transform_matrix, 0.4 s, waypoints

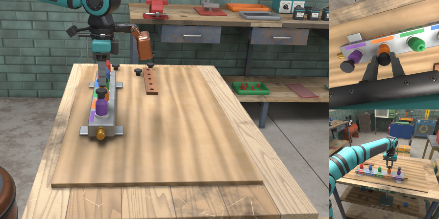R 670 -200 135, 0 0 -100, -6 100 0, 28. Camera 788 -1309 525, 5 92 -40, 100 -4 5
matrix: -0.998 -0.059 -0.003 0.670 -0.059 0.998 0.002 -0.200 0.003 0.002 -1.000 0.135; gripper: 0.028

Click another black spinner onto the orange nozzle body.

matrix: -0.998 -0.059 -0.001 0.670 -0.059 0.998 0.003 -0.200 0.001 0.003 -1.000 0.135; gripper: 0.043
